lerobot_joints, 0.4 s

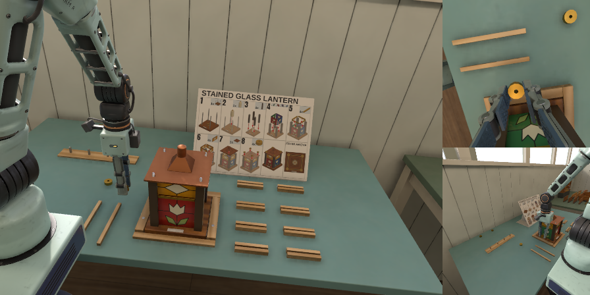R joints -81 -18 -101 142 -30 37 88, 284 -127 113, 1 0 -100, 99 11 1, 25. Torso joints 357. Base. Camera -375 -400 657, 86 2 -51, 7 -99 8
{"j1.pos": -80.7, "j2.pos": -18.2, "j3.pos": -101.3, "j4.pos": 142.5, "j5.pos": -30.4, "j6.pos": 37.3, "j7.pos": 87.6, "grip.pos": 18, "t1.pos": 357.3, "forward.pos": 0.0, "left.pos": 0.0, "turn_left.pos": 0.0}

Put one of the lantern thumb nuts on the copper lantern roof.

{"j1.pos": -52.8, "j2.pos": -16.8, "j3.pos": -75.1, "j4.pos": 138.3, "j5.pos": -22.1, "j6.pos": 48.0, "j7.pos": 70.5, "grip.pos": 0, "t1.pos": 356.7, "forward.pos": 0.0, "left.pos": 0.0, "turn_left.pos": 0.0}
